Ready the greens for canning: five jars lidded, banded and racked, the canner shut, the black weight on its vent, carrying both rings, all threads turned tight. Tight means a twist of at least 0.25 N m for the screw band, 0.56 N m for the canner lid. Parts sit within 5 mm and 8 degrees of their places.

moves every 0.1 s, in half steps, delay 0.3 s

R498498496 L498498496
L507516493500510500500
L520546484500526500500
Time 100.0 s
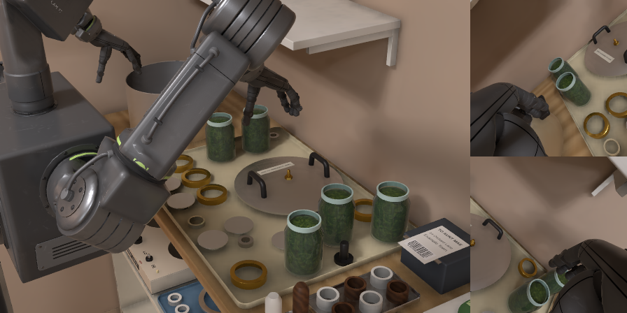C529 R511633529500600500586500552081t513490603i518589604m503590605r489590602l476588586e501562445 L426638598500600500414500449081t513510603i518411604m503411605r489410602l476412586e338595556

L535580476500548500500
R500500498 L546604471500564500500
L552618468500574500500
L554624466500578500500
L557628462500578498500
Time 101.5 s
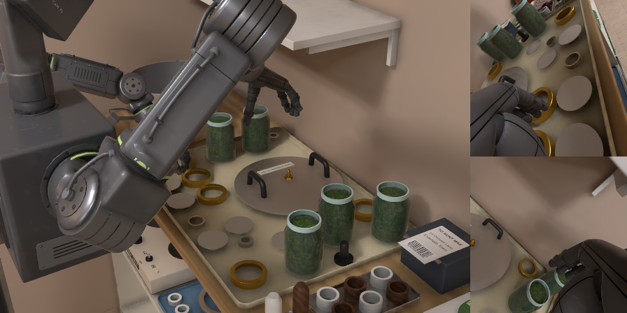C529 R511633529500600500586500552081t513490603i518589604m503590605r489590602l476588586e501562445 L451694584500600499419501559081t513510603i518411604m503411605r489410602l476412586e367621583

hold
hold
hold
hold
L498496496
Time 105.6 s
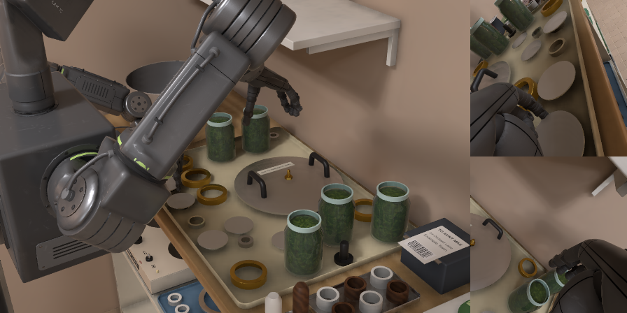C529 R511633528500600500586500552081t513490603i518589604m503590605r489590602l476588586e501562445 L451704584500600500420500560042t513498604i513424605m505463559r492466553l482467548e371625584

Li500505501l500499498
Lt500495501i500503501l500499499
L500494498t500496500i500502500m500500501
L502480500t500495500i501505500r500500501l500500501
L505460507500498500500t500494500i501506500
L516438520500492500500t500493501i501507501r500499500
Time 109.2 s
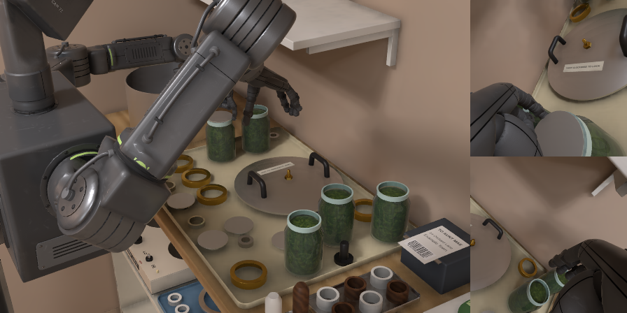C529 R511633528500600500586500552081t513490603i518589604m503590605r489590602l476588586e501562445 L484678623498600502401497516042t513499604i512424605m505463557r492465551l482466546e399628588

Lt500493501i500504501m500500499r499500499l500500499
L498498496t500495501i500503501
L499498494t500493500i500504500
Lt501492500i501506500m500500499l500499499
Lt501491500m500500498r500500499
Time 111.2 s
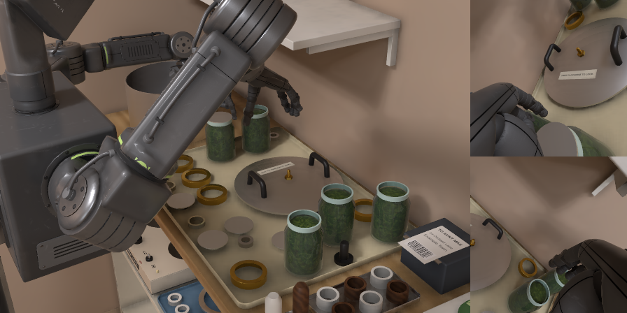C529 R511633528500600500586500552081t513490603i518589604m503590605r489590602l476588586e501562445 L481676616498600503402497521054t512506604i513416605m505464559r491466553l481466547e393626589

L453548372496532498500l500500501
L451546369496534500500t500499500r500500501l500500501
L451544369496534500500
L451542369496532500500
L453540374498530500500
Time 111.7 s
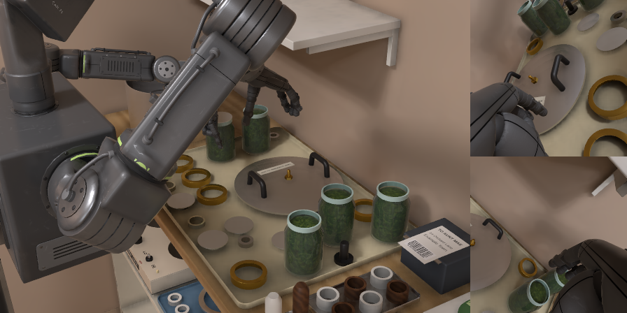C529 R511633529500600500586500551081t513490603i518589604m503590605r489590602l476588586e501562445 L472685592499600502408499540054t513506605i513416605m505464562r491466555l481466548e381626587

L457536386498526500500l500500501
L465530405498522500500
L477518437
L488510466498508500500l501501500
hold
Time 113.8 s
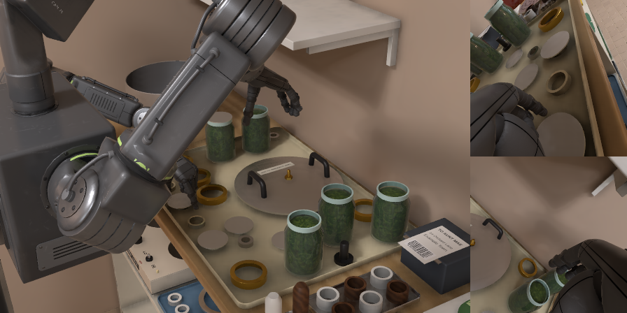C529 R511633528500600500586500552081t513490603i518589604m503590605r489590602l476588586e501562445 L461704564500600500420500560050t513504605i513418605m505464562r492466555l482467550e377630585

Lt500495500i500505500
Lt500495500i500505500
hold
Lt500493501i500506501m500500498r500500498l500499498
Li500506501m500500497l500500498
Lt500493500i500506500r500500497
Lt500494500i500506500m500500497l500500498
Lr500500498
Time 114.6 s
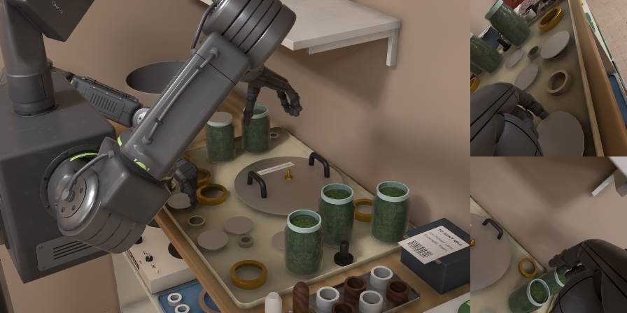C529 R511633528500600500586500552081t513490603i518589604m503590605r489590602l476588586e501562445 L461704564500600500420500560042t513498605i513423606m505463561r492466554l482467549e377630585

Lm500500497r500500498l500499498
hold
hold
L502488500500498500500r500499499
L505472505500496500500
L514454518500490500500
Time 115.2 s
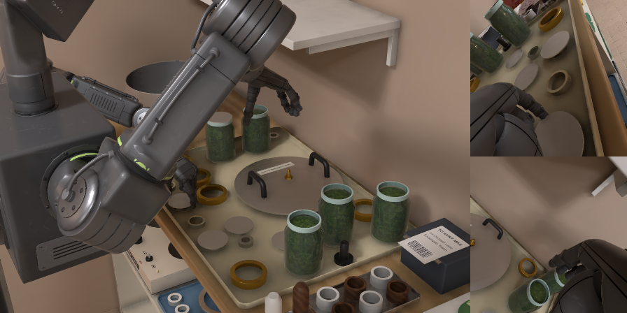C529 R511633528500600500586500552081t513490603i518589604m503590605r489590602l476588586e501562445 L461704564500600500420500560042t513498605i512424605m505463556r492466551l482466546e377630585

L526440535500480500500
L542432555500468500500
L556428575500458500500
L568426589500450500500e531490510
L573424597500446500500e541492511
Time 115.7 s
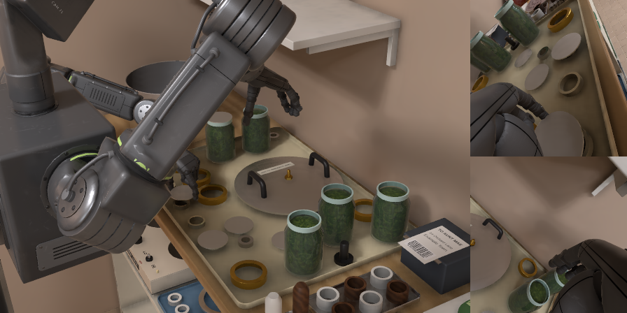C529 R511633528500600500586500552081t513490603i518589604m503590605r489590602l476588586e501562445 L464697568500600500416500554042t513498605i512424605m505463556r492465550l482466546e376627585

L579420602500444500500e549492512
L580420606502444498500e559494513
L581426612502444498500e569496512
L583432619502444498500e583494512
L584442625502446500500
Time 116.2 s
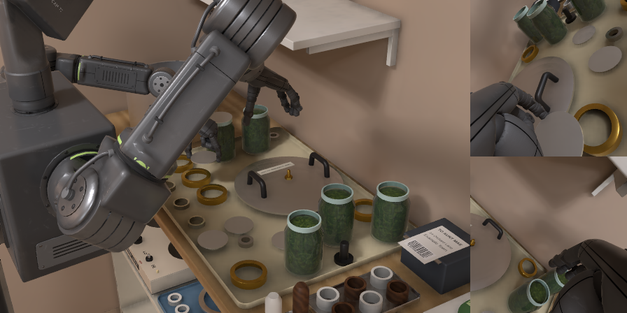C529 R511633529500600500586500552081t513490603i518589604m503590605r489590602l476588586e501562446 L478682587499600499403500522042t513498605i512424605m505463556r492465550l482466546e384626587

L583454631502446500500
L579462630502450500500
L573470628502454498500
L565476612504462498500
L555482595504468498500
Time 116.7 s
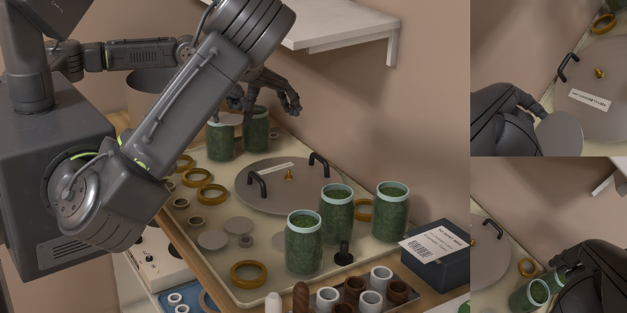C529 R511633529500600500586500551081t513490603i518589604m503590605r489590602l476588586e501562445 L495670612500600499401499485042t513498605i512424605m505463556r492465550l482466546e403625589

L540486567504478500500
hold
hold
L500498502
hold
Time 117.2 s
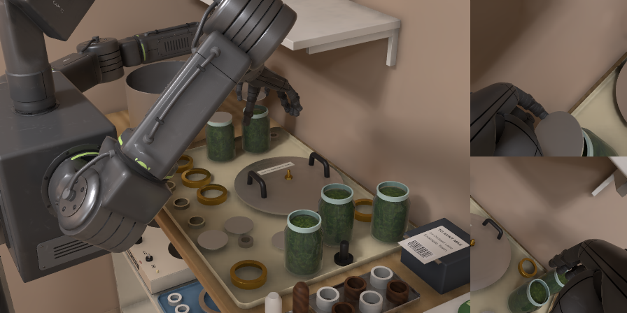C529 R511633529500600500586500552081t513490603i518589604m503590605r489590602l476588586e501562445 L507666632500600499407499462042t513498605i512424605m505463556r492465550l482466546e423624585

hold
L498516496500500502500
L498532496498500504500
L498546496
L498550498
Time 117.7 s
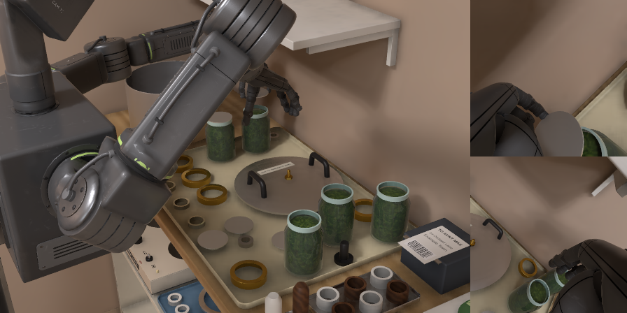C529 R511633529500600500586500552081t513490603i518589604m503590605r489590602l476588586e501562445 L507666634500600500408500461042t513498605i512424605m505463556r492465550l482466546e423624585

L496546496500500502500
L496536496
L498522496
L498510496
hold
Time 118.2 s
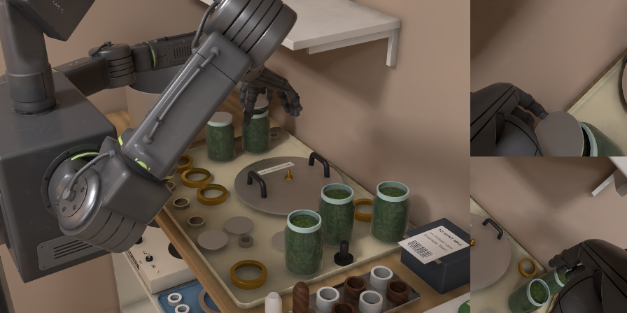C529 R511633529500600500586500551081t513490603i518589604m503590605r489590602l476588586e501562445 L507675634498600498408497461042t513498605i512424605m505463556r492465550l482466546e425628583

hold
L498498496500504500500t500496500i500504500
L498498496500506500500t500499500i500502500
L498498496500506500500t500501500i500499500
L499494494t500501500i500499500
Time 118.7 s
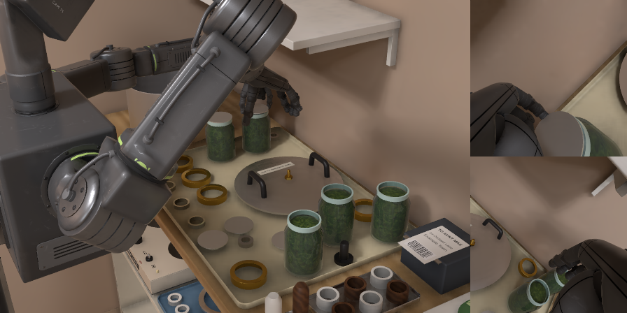C529 R511633528500600500586500552081t513490603i518589604m503590605r489590602l476588586e501562445 L507678634498600499408497461042t513498604i512424605m505463556r492465550l482466546e426628583

L500478486t500502500i500498500
L501462472t500503500i500497500
L507468438500508498500t500506500i500494500m500500501r500500501l500500501e466486514
L514488403500520498500m500500504r500500502e456494513
L516514367500532498500m500500505
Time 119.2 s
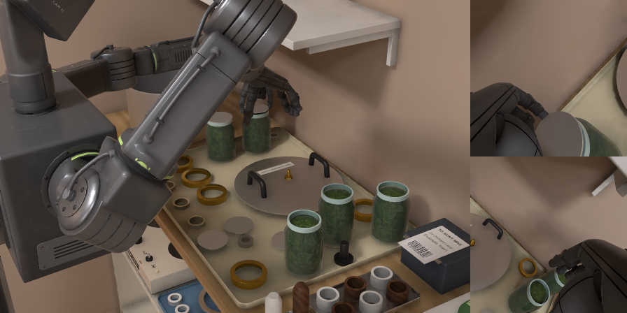C529 R511633529500600500586500552081t513490603i518589604m503590605r489590602l476588586e501562445 L508675632497600498407497464046t512501604i512421605m505463556r492465550l482466546e425628584

L518532345500540500500r500500502l500500501
L516542333500544500500m500500503l500500501
L515544327498546500500r500500502l500500501
L505542323498548498500l500500501
L493538322498550498500r500500502l500500501e490518499
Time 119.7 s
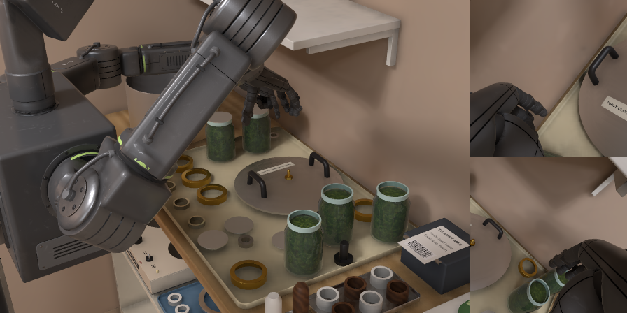C529 R511633528500600500586500552081t513490603i518589604m503590605r489590602l476588586e501562445 L511677608498600500401498483053t512506604i512416605m505464561r492465553l482466547e417629586

L479534324498550498500l500500501
L462532326498550500500r500501501l501501502
L445530332498546500500r500501501
L433530337498542500500
L420530339498540500500
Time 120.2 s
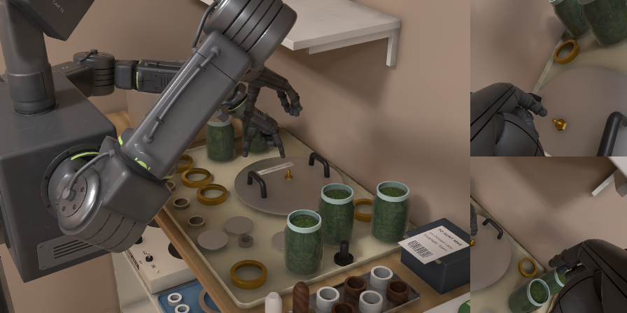C529 R511633528500600500586500552081t513490603i518589604m503590605r489590602l476588586e501562446 L509685574499600501401499516053t512506604i512416605m505464562r492466555l482466549e413632586

L414530345498536500500
L411528352498534500500e480518498
L412526363498530500500
L419522382500526500500
L433518403500522500500
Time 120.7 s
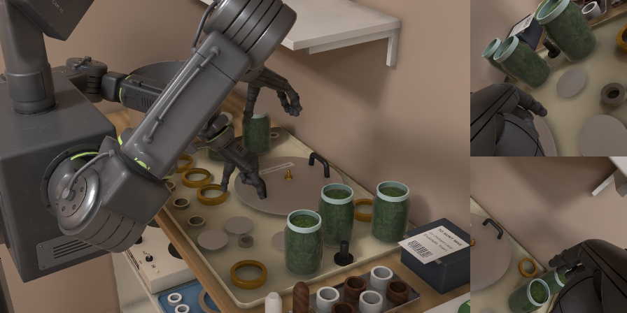C529 R511633528500600500586500552081t513490603i518589604m503590605r489590602l476588586e501562446 L494691543500600501409500542053t512506604i512416605m505464562r492466556l482467550e407637586

L455510436
L476506465
hold
L497500494
hold
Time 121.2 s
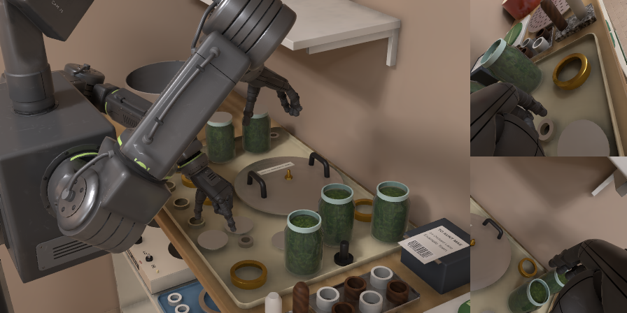C529 R511633528500600500586500552081t513490603i518589604m503590605r489590602l476588586e501562446 L482695526501600501416500554053t512506604i512416605m505464562r492466556l482467550e405640585

hold
L498512498498502502500
L498526498
L498538496
L498540496
L498538496
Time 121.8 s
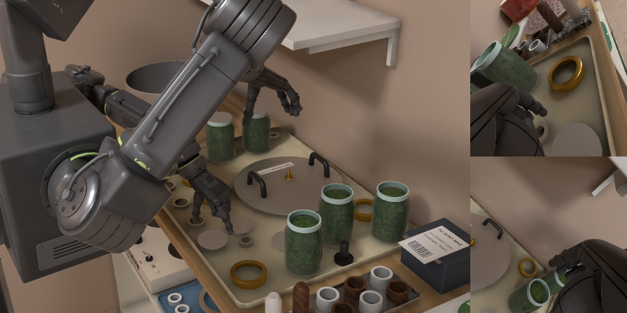C529 R511633528500600500586500552081t513490603i518589604m503590605r489590602l476588586e501562446 L481696525500600500416500555053t512506604i512416605m505464562r492466556l482467550e405641585

L498532498
L498520498
L498510498
hold
hold
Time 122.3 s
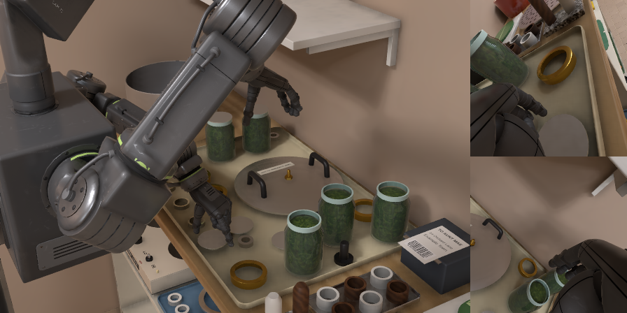C529 R511633528500600500586500552081t513490603i518589604m503590605r489590602l476588586e501562446 L481704525500600500416500555053t512506604i512416605m505464562r492466556l482467550e405644584

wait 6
Lt500495500i500505500
hold
Lt500495500i500505500
Lt500495500i500504500
Li500504501r500500499
Lt500493501i500507501m500500498r500500498l500500498
Lm500500497r500500497
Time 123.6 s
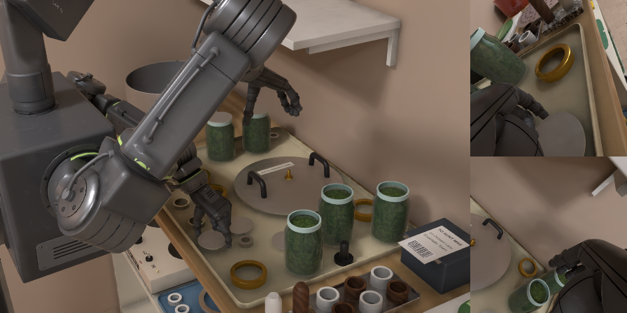C529 R511633528500600500586500552081t513490603i518589604m503590605r489590602l476588586e501562446 L481704525500600500416500555044t513500604i512422605m505464562r492466556l482467550e405644584

hold
Li501506500m500500497r500500498l500500498
Lr500500498
Lm500500497r500500498l500499498
hold
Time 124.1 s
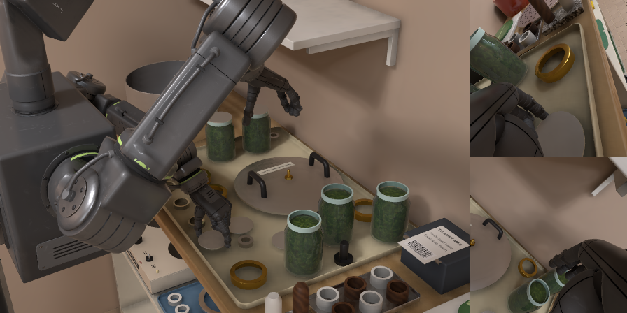C529 R511633528500600500586500552081t513490603i518589604m503590605r489590602l476588586e501562446 L481704525500600500416500555042t512498605i512424606m505464559r492466553l482467548e405644584

hold
R517492472500496500500e530514467 L504482496t501494500i500505500m500499499r500499499
R539486446500490500500e546520433 L511464493
R562478417500484500500 L528440485
R574476400502482500500 L547424475
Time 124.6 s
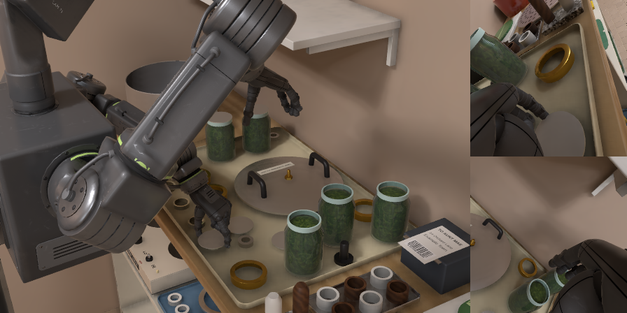C529 R511633528500600500586500552081t513490603i518589604m503590605r489590602l476588586e502562445 L481704525500600500416500555042t512498605i513424605m505463556r492466551l482466546e405644584

R579472391500480500500 L568412470
R582472389500480500500e530530365 L583406466e594468489
R581472391498478500500e520536367 L591404462
R579472393500478500500e513542375 L593402461
R572474402500482500500 L596406457
